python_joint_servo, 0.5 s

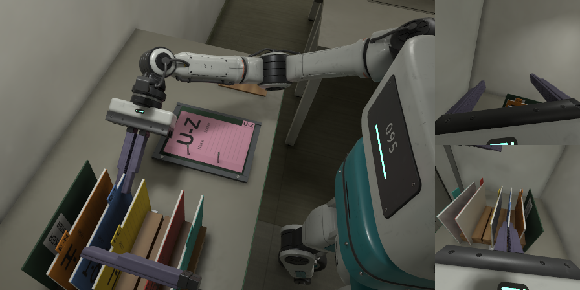R joints 51 18 -37 76 -93 72 -52, 572 24 132, 10 85 -52, 99 -12 0, 5. L joints 4 23 12 142 -152 58 33, 523 277 297, 99 -16 -4, -12 -89 44, 128. Torso joints 377. Base. Camera 379 325 735, 3 -59 -81, -99 -14 6
right.servo_j([0.890, 0.320, -0.638, 1.327, -1.621, 1.263, -0.903])
right.gripper.move(0.005)
left.servo_j([0.078, 0.404, 0.217, 2.481, -2.653, 1.020, 0.575])
left.gripper.move(0.128)
torso.move(0.377)
base.move(0.000, 0.000, 0.000)

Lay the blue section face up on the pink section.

right.servo_j([0.928, 0.422, -0.566, 1.403, -1.546, 1.364, -0.858])
right.gripper.move(0.001)
left.servo_j([0.077, 0.403, 0.217, 2.481, -2.654, 1.019, 0.574])
